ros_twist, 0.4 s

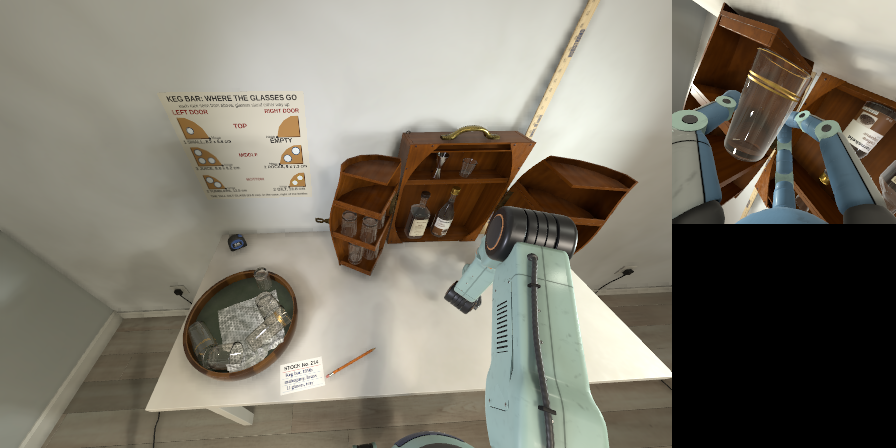R 544 -379 107, 63 -75 -19, 77 64 3, 36, tips 0 -60 147, 7 5 147, -8 5 147. Base. Head -3 43. Camera 53 206 784, 73 -4 -68, -5 -100 0

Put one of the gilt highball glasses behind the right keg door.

twist: {linear: {x: 0.055, y: -0.058, z: -0.013}, angular: {x: 0.06, y: 0.10, z: 0.00}}
gripper: {position: 0.022}
thumb: {thumb_x: 0.000, thumb_y: 0.000, thumb_z: 0.000}
index: {index_x: 0.000, index_y: 0.000, index_z: 0.000}
middle: {middle_x: 0.000, middle_y: 0.000, middle_z: 0.000}
cmd_vel: {linear: {x: 0.000, y: 0.000}, angular: {z: 0.000}}
head: {pan: 0.00, tilt: 0.00}
